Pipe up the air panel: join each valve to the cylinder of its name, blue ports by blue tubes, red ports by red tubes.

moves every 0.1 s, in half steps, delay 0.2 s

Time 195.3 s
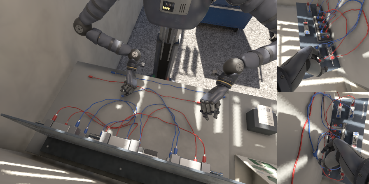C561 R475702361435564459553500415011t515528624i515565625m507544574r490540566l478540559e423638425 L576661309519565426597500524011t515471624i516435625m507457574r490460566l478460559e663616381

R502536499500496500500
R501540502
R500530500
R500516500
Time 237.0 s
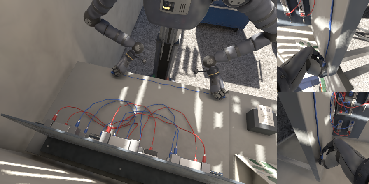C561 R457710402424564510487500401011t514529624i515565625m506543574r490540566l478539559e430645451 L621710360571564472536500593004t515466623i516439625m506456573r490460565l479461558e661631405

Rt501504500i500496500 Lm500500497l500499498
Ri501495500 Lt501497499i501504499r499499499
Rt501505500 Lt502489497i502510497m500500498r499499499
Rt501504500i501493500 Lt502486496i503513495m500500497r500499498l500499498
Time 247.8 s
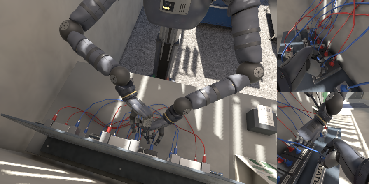C561 R498650290481564426597500475006t515532624i515562626m507544574r490540566l479539560e427613385 L514685286490563423596485475006t516469624i516439626m507456574r490459565l478461559e612632347

R498500501t500504500i501494500 Lt499497500i500505500
Rt500505500i501494500 Lt499497500i500506500
Rt500503500i500497500 Lt500497501i501506500
Rt501504499i501495498m500500499l500500499 Lt500496501i500503500
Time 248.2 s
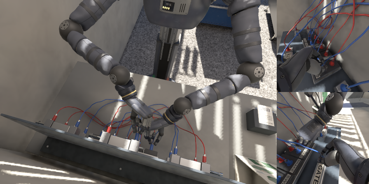C561 R498650290481565426597500475000t515536625i516556626m507544574r490540566l479539560e427613385 L514684286490564424596485475000t515465624i516444626m507456574r490459565l478461559e612632347

Rt501508497i501491496m500500497r500500497l501500497 L499500498t501498499i501504498
R498502492500496500500 L500502492500502500500t501493497i501509497m500500498r500500498l501500498
R494502487500492500500t501509497i502490497m500500497r500500497l501500497 L500502485500506500500t501492496i502510496m500500497r500500497
R493500485500494500500t501510497i502490497m500500497r500500497l500500497 L499498484500508500500t501491497i502511496m500500497l501499497
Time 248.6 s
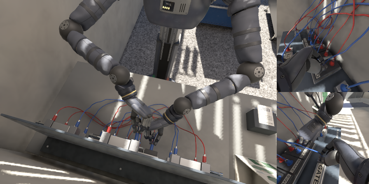C561 R498650290482565426597500476000t515537624i516555625m507544572r490540563l479539557e427612385 L514685286490564424595485474000t515465624i516446626m507456574r490459565l478461559e612631346

R495500483500496500500m500500497 L498496482500506500500m500500497r500500497
R496500480500496500500m500500497r500500497l500501498 L496496480501504502500m500500497r500500497l501500498
R496500480498496501500m500500497r500500497l501501498 L496496480m500500497l500500498
L496496480500502500500i501510497m500500497r500499497l500500498
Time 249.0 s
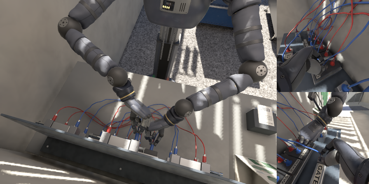C561 R498650289485565426598500480000t517537624i517555626m507544568r491540560l479539554e426610384 L514684286486564425594485470000t517465624i517447626m507456569r490459561l479460556e612628344

Rm500500497r500501498l500501498
Lm500500497r500499497l500499498
R494502481
Rm500501498r499501499l500501499
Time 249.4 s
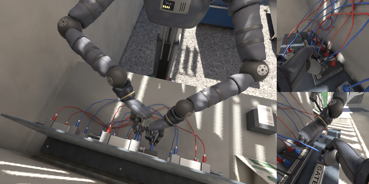C561 R498649289486565425598500482000t518537624i517555626m507544565r491541557l479541552e426610384 L513684286486565425594485469000t517465624i516447626m507456566r490459558l478460553e611627343

Lm500499498r500499498l500499498
hold
Rr500501499
hold
R492500480500500500500 L498500480
R492498480 L495500478
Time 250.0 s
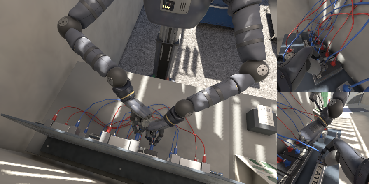C561 R499649289486565425598500482000t518537624i517555626m507545563r490542556l478542551e426610384 L513683286486565425594485469000t518465624i516447626m507455563r490458556l478458551e611627343

R490500476500498500500 L496500474500502500500
R487502473498496501500 L497502470500504500500
R484504469498496501500 L497502465500506500500
R483506467498496501500 L499502463
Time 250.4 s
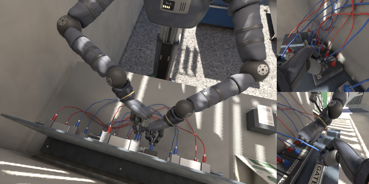C561 R499649289488565425599500484000t519537624i517555626m507545563r490542556l478542551e426608383 L513683285484565426593485467000t518465624i516447626m507455563r490458556l478458551e611626342

L499502463
R485506467
R486506469500502500500
hold
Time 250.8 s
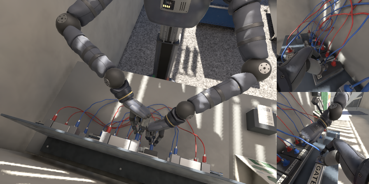C561 R498648289490565424599500486000t519538624i517555626m507545563r490542556l478542551e426607383 L513683285483566427593485465000t519465624i516447626m507455563r490458556l478458551e610624341

R486508469
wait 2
R486510469 L497504465498500501500
R486512469498500501500 L497506463
R483512466498498501500 L498506461498502501500
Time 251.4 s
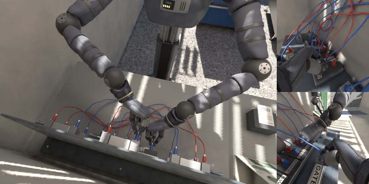C561 R498648289490565425599500486000t520538624i517555626m507545563r490542556l478542551e426606383 L513683285483566427592485465000t519465624i516447626m507455563r490458556l478458551e610623341

R479510460500496500500 L498504454498506501500
R481510460500496500500 L500504454500506500500e487468479
R479508460498496501500e503482489 L500504454497504499500e486472483
hold
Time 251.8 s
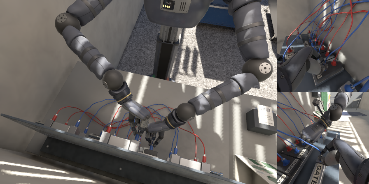C561 R498649288492565425599499489000t520538624i517556626m507545563r490542556l478542551e426605382 L513683284480566428591486462000t520465624i516447626m507455563r490458556l478458551e610621340

R481510460
hold
hold
hold
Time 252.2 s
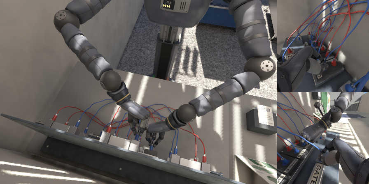C561 R497649288494565424600499492000t520539624i517557626m507545563r490542556l478542551e426603381 L513683284479566428590485460000t520464624i516446626m507455563r490458556l478458551e609618338

R492506488500502500500t496506498i501489496m500500501r500501500l500500501 L500504485500500500500t496493498i502509496r500499501l500500501
R501500510500500500500t496499499i500497498m500499505r500499504l501499503 L504502511t495499499i500501498m500501505r500501502l500500503
R506500513t496492501i499504499m500498506r500498508l501498507 L501502516t496506500i499493499m500500506r500502506l501502506
R505494517t497491500i498508499m500499509r500499506l500498505 L502494520t497507501i499490500m500501509r500502509l501502507
R507476536t497490501i498509500r500500503 L506476534t499507501i499490500
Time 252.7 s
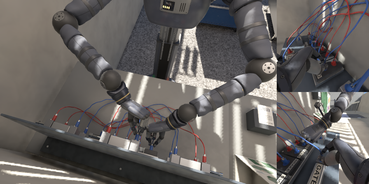C561 R498649288494565424600499492000t518538624i517557626m507545565r490542557l478541552e424603383 L513683284479566428590485459000t518464624i516445626m507456564r490458557l478458552e612619339

R509460554t499495500i499505500r500500502l500500502 L510460545500500500500i499495500l501501503
R491454564500502500500 L513444548t500501500m499500502l500500501
R467456569502506499500r500500502 L511428543r500500501l500500501
R440464569500508500500r500500502l500500501 L508414527
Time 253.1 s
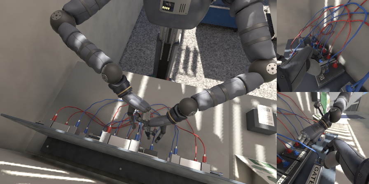C561 R499643297494565424600499492011t515528624i515565625m507544574r490541564l478539558e419603389 L515678292479566428590485460011t515472624i515435625m507457573r490460565l479461559e619620341

R424472566500510500500 L505404515501498502500
R415476562500510500500 L506404513501496502500
R416476560500510500500 L512412517501494504500
R418478559501510502500 L528448535501488510500
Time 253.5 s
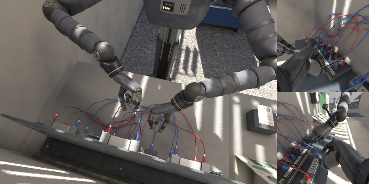C561 R488637310490565424599499486011t515528624i515565625m507544574r490541566l478539559e411599402 L517661297479566428591486460011t515471624i515435625m506457574r490460566l478461560e624615341

R424480557501510502500 L545486555501482516500
R432490551500508500500 L545516557502482518500
R444502543500506500500 L538528547500486515500
R464524526501504502500 L521538527500492508500
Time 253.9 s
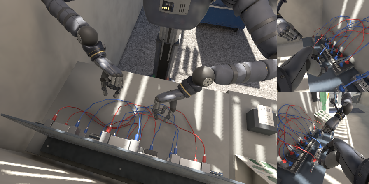C561 R467631324483564425598499478011t515528624i515565625m507544574r490541566l478539559e402592428 L524650306481565427595494470011t515471624i515435625m506457574r490460566l478461560e635617348

R482536510 L507538510501496504500
R491528499502502499500 L500526500
hold
R502500499500500500500
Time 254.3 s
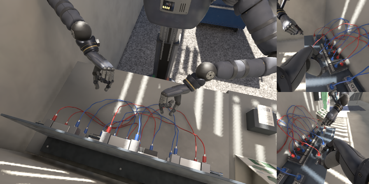C561 R461636329481564426597500476011t515528624i515565625m507544574r490541566l478539559e402591434 L528657312481564426597500475011t515471624i515435625m506457574r490460566l478461560e638623353

hold
hold
hold
hold
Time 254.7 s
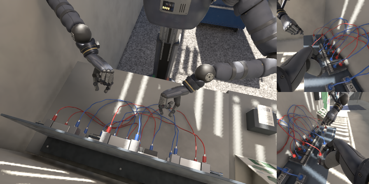C561 R461637329481565426597500475011t515528624i515565625m507544574r490541566l478539559e402591433 L528657312481564426597500475011t515471624i515435625m506457574r490460566l478461560e638623353

hold
hold
hold
hold
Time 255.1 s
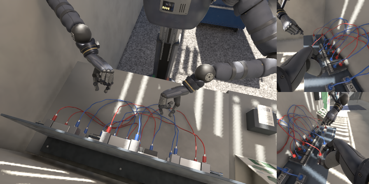C561 R461637329481565426597500475011t515528624i515565625m507544574r490541566l478539559e402591433 L528658312481565426597500475011t515471624i515435625m506457574r490460566l478461560e638623353

hold
hold
hold
hold
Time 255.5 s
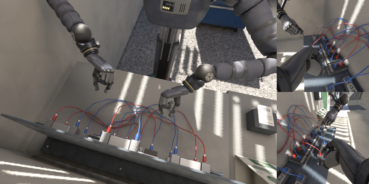C561 R461637329481565426597500475011t515528624i515565625m507544574r490541566l478539559e402591433 L528657312481565426597500475011t515471624i515435625m506457574r490460566l478461560e638623353

hold
Li501500500
hold
Li499500500
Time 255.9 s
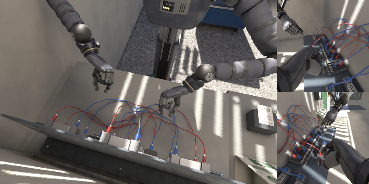C561 R461637329481565426597500475011t515528624i515565625m507544574r490541566l478539559e402591433 L528657312481565426597500475011t515471624i515435625m506457574r490460566l478461560e638623353

Li499500500
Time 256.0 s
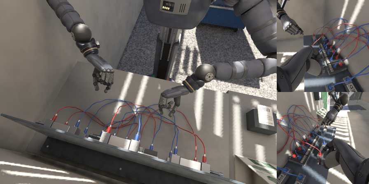C561 R461637329481565426597500475011t515528624i515565625m507544574r490541566l478539559e402591433 L528657312481565426597500475010t515471624i516435625m506457574r490460566l478461560e638623353

done
